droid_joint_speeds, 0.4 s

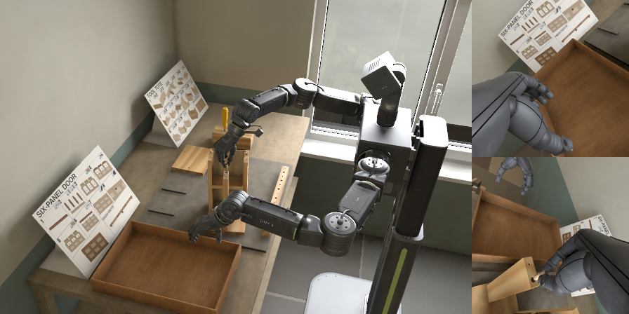R joints 104 -9 -91 55 96 -59 10, 563 202 1136, 1 0 -100, 57 82 0, 0, tips 13 30 104, 14 46 105, 6 38 54, -8 35 48, -18 35 44. L joints 89 81 -85 90 84 -58 11, 539 482 1050, -1 -1 -100, -100 0 1, 61, tips 12 -2 105, 18 -76 105, 3 -76 105, -11 -77 102, -23 -78 91. Torso joints 749. Base. Camera 168 1482 2134, 22 -78 -58, -96 -28 2

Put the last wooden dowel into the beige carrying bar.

[-0.03, -0.02, 0.02, -0.08, 0.03, -0.02, -0.06, 1.00, 0.000, 0.000, 0.000, 0.000, 0.000, 0.000, 0.000, 0.000, 0.000, 0.000, 0.000, 0.000, 0.000, 0.000, 0.000, 0.00, 0.00, 0.00, 0.00, 0.00, 0.00, 0.00, 0.24, 0.000, 0.000, 0.000, 0.000, 0.000, 0.000, 0.000, 0.000, 0.000, 0.000, 0.000, 0.000, 0.000, 0.000, 0.000, 0.000, 0.000, 0.000, 0.000]
